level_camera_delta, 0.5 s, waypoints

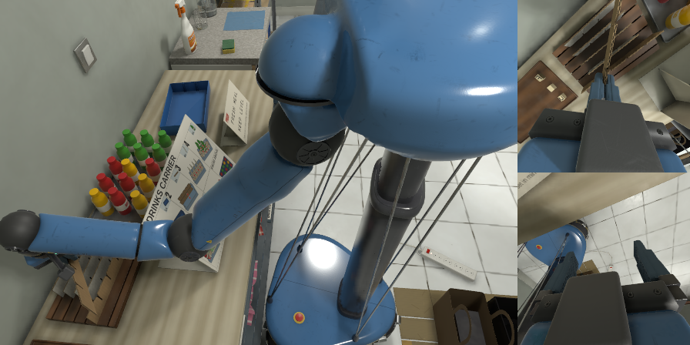R 29 832 1125, 0 100 0, 30 0 95, 94. L -530 737 379, -16 96 24, 82 0 57, 6. Base. Camera 1761, -5 76 65, 100 7 0

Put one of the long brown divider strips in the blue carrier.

R500500500 L500500500500500500494 B493469449
